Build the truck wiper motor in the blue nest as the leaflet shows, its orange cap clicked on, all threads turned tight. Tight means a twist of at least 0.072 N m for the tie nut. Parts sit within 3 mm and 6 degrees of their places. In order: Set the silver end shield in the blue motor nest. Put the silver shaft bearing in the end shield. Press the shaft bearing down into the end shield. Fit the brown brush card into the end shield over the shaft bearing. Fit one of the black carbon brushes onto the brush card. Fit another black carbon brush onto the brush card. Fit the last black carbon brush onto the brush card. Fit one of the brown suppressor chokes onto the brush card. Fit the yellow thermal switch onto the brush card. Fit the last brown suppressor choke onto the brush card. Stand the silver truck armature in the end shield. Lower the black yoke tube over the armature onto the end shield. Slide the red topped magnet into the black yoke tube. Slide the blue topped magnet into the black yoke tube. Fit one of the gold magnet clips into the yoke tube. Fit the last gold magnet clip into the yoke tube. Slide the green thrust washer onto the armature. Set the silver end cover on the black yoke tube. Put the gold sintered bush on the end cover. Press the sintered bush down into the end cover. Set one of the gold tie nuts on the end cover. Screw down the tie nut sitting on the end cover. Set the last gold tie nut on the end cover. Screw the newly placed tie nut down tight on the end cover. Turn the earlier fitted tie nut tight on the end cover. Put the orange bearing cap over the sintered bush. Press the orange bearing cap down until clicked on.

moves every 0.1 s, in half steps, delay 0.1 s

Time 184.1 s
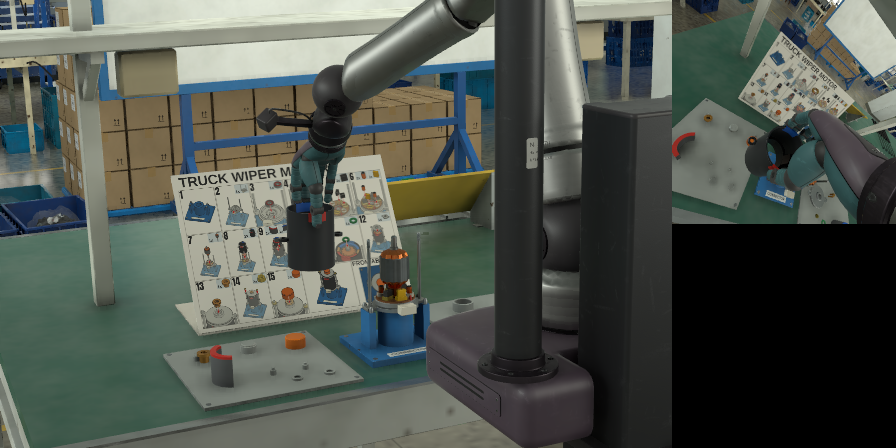C514 R486599682500600501469499595067t516511625i522593626m504593625r487587622l472589609e559505611

R600438550500490500500
R603448551500490500500
R603458553500490500500
R596476549502490499500e536500496
R586492543502490499500e533504508
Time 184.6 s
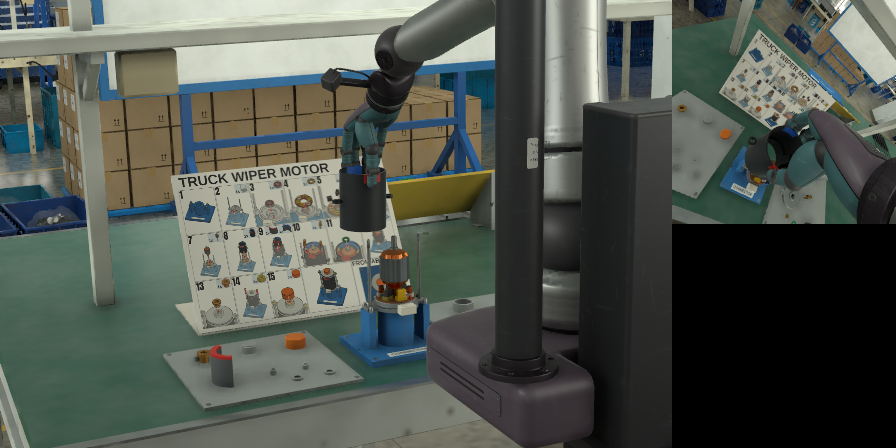C514 R508588694499600500462499592067t516511625i522593626m504593625r487587622l472589609e569502603

R562518529
R538540517500496500500
R516562504
R506570500
R501562498
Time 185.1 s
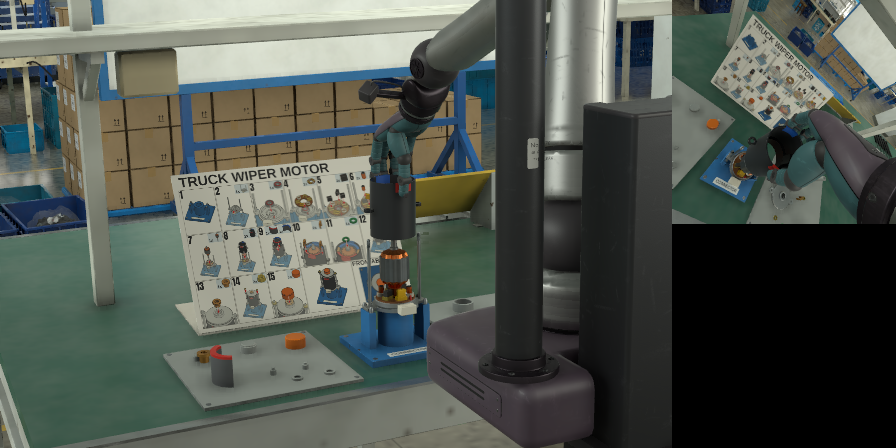C514 R519596700500600501458499591067t515511625i522593626m504593625r487587622l472589609e574504607

R501544498
R501522498
hold
hold
R501496498
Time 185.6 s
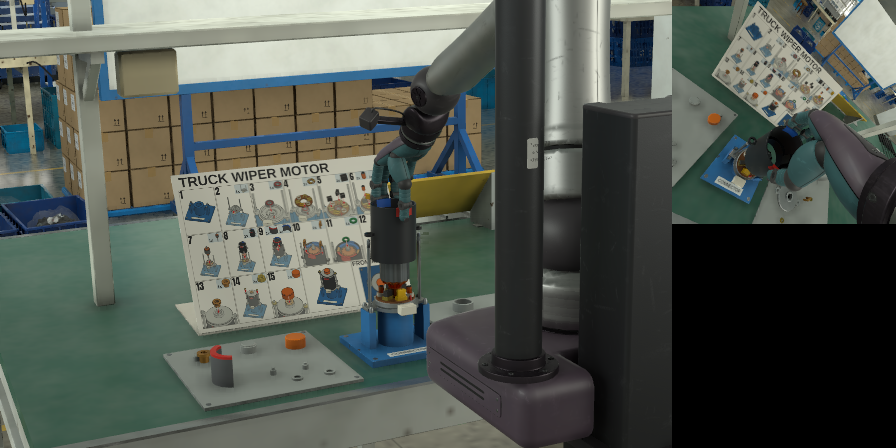C514 R519604699500600501458499591067t515511625i522593626m504593625r487587622l472589609e573505612

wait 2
R501496496500506500500
R500496494499512498500
R500498494499512498500
R501498496
hold
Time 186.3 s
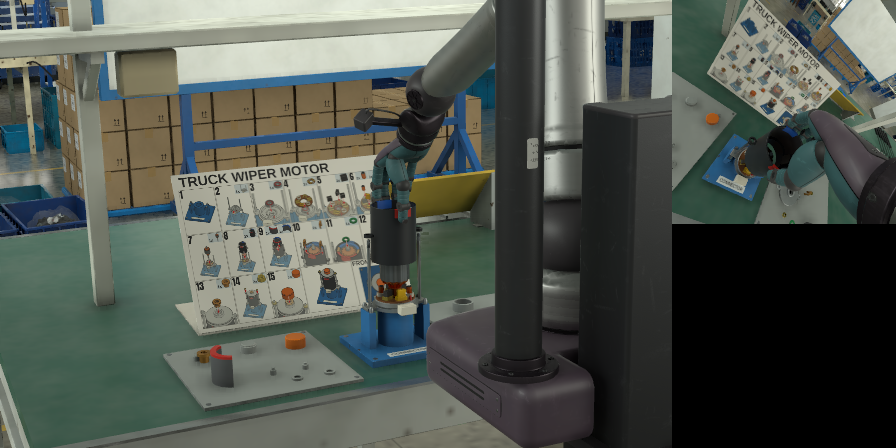C514 R518605699501600500463500593067t515511625i522593626m504593625r487587622l472589609e571505611

R502496499
R502496499
hold
hold
Ri498470498m500476497r502494499
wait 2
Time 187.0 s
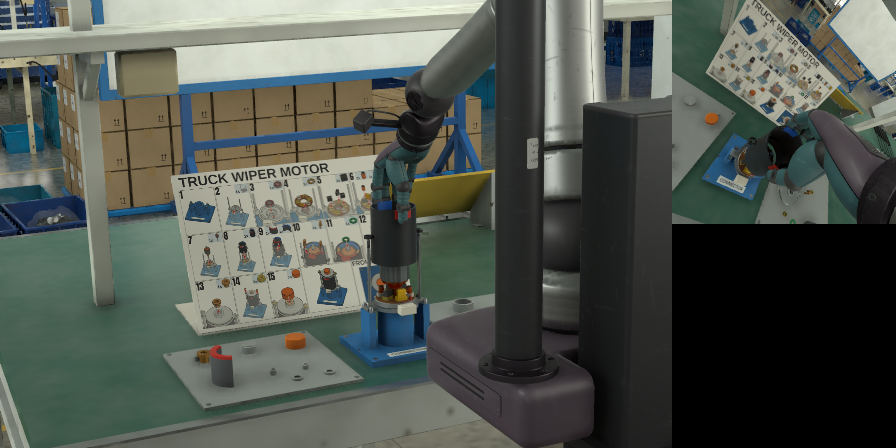C514 R518605699501600500464500593067t515511625i521593626m504593625r487587622l472589609e570505611

R501496498r502496500
R501498498
R499500498
R501502498r502493499
R501504498
R501504498
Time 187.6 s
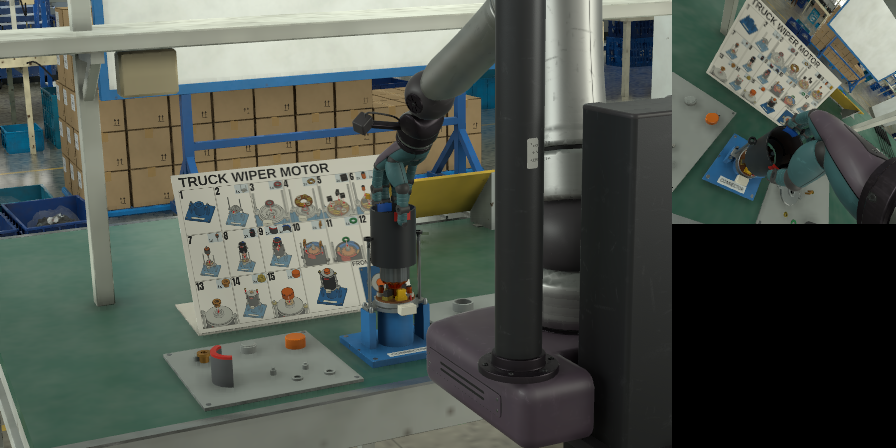C514 R518606699501600500464500593067t515511625i521593626m504593625r488587622l472589609e570505612

R501502498r502496500
R502500499
R502498499499502498500
Ri498470498r502493500
R501494498
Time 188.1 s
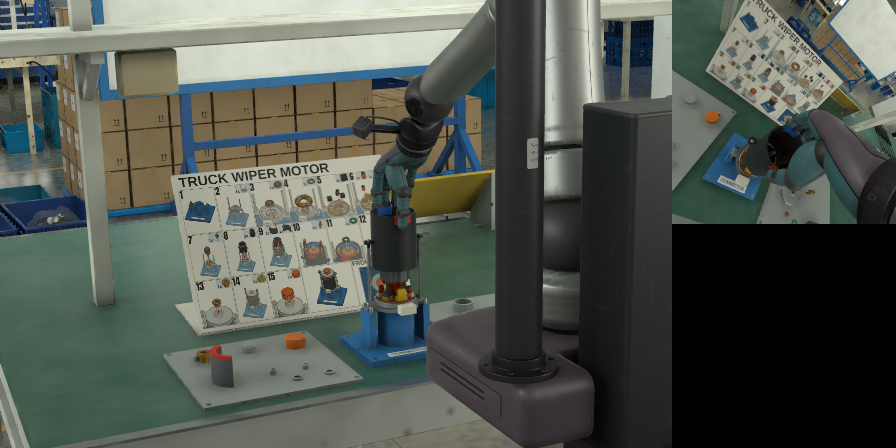C514 R518608699501600500464501593067t515511625i521593626m504593625r488587622l472589609e569505612

hold
R501502498
R501518498
R501534498
R501544498
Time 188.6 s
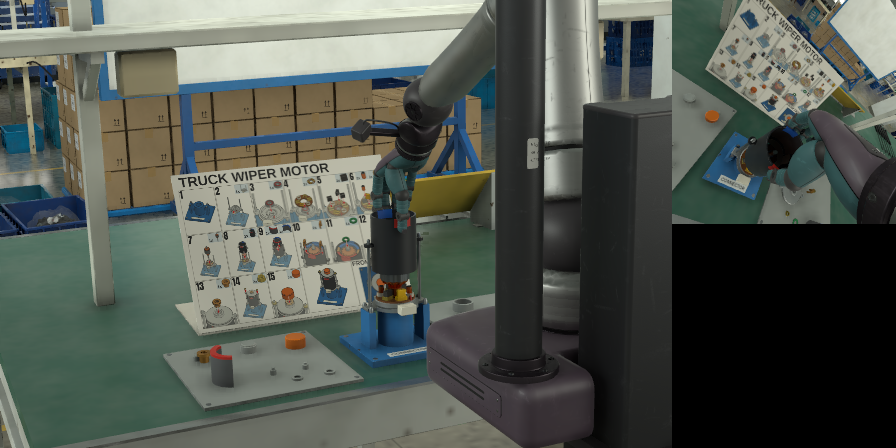C514 R518610699502600500464501593067t515511625i521593626m503593625r488587622l472589609e568505613

R501544498
R501538498
R504526499
hold
hold
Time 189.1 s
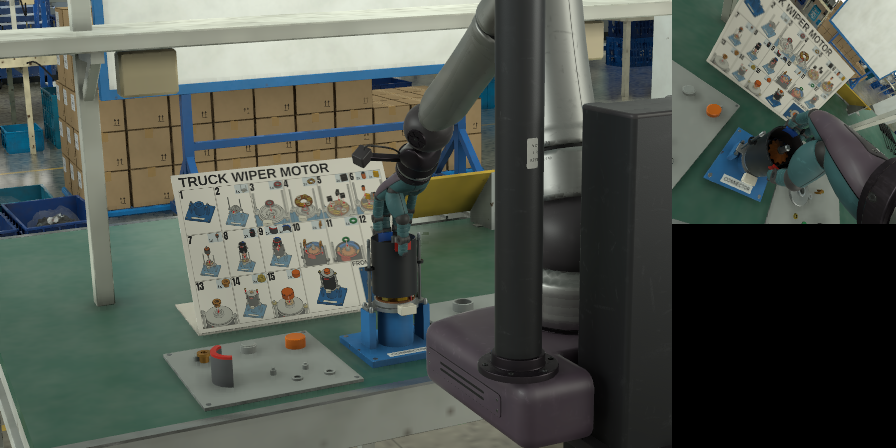C514 R518619699502600500464501593067t515511625i521593626m503593625r488587622l472589609e564507618

R501496498
hold
hold
R501496498
R501500498
R501502498502498499500
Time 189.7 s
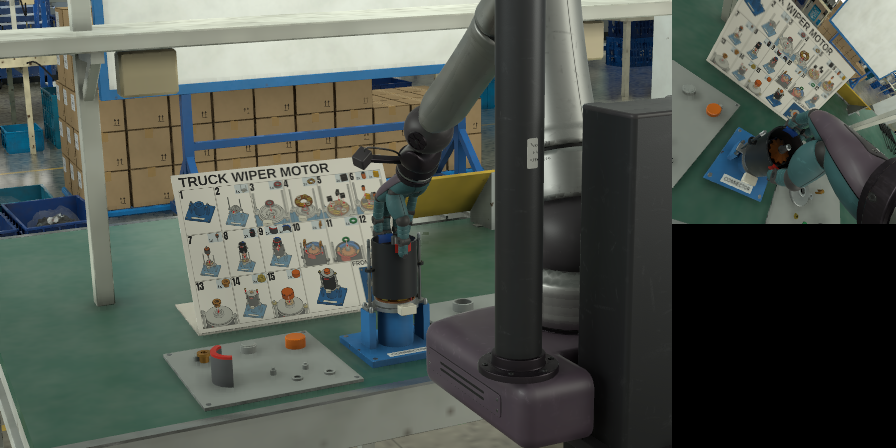C514 R518620699502600500464501593067t515511625i521593626m503593625r488587622l472589609e564507618

R501504498
R501506498
R501508498
R501508498
R502508499
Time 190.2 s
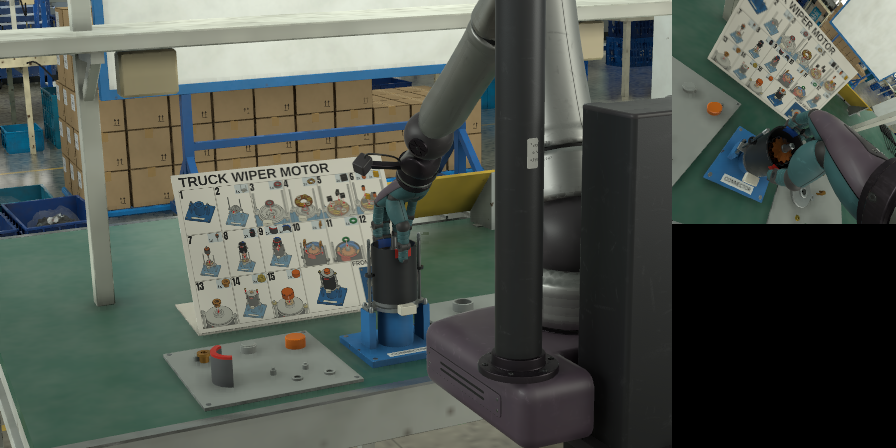C514 R518622698502600501463500593067t515511625i521593626m503593625r488587622l472589609e562508619

R502506499
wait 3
R501496498
hold
hold
R502500499t501542489i499477500m501482499r501495500
Rt500515499i499492501m500494500r500498500
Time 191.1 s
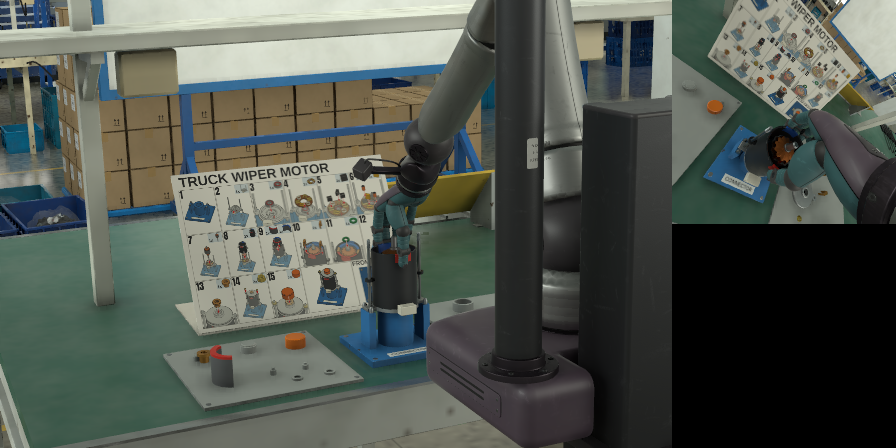C514 R518624699502600500463500593067t515511625i521593626m503593625r488587622l472589609e560508620

Rt500499500i500501500m500501500r500501500l500501500
R501500498t500497499i500503500m500503500r500504500l500503499
Rt500496499i500504500m500505500r501506500l500505498
Rt500480498i500510498m500513500r500513500l500509496
Rt500485499m500509500r500508500l500507497
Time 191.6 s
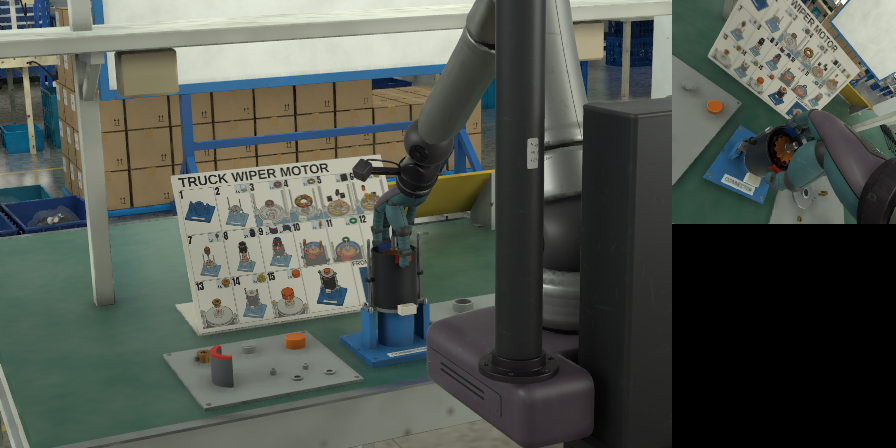C514 R518624699502600501463500593075t515507624i521597626m504597625r488591622l472591609e560508620

Rt500493500m500502500r500503500
Rt500502501i500501500m501494500
Rt500504501i500497501m501492500
Ri500493501m500495500
Ri500493501
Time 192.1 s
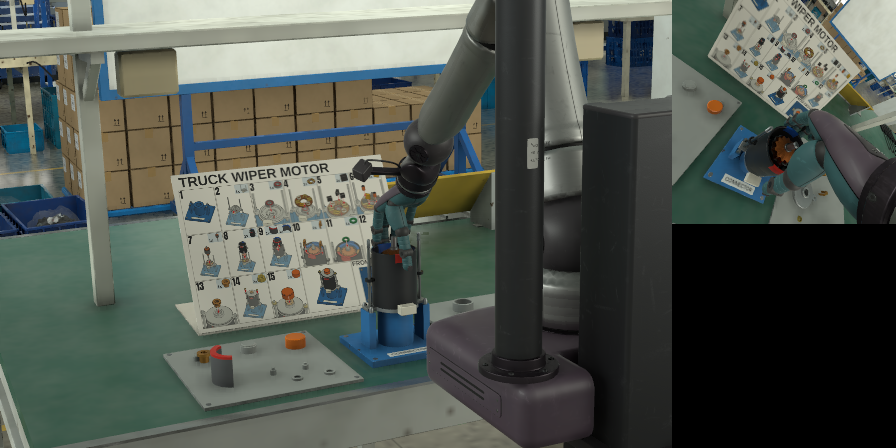C514 R518624699502600501463500593092t515494624i521604625m504600625r488598622l473597606e560508620

R502496499
R502486499
R503474497
R503468497
R501470498
